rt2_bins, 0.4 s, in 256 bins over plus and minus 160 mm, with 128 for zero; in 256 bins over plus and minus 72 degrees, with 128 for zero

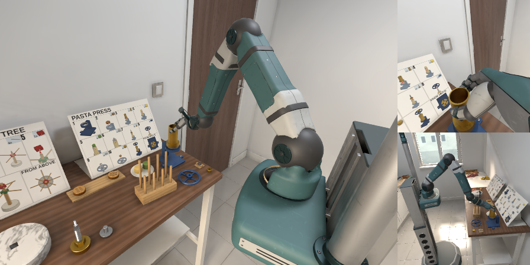R 602 -275 1060, 73 19 -65, 25 -97 0, 42, tips 15 17 124, 24 74 125, 6 75 125. Base. Camera 78 519 1528, 39 -80 -45, -88 -47 8

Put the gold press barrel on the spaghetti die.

0 128 128 123 128 128 128 179 126 112 132 129 136 129 128 136 130 128 128 128
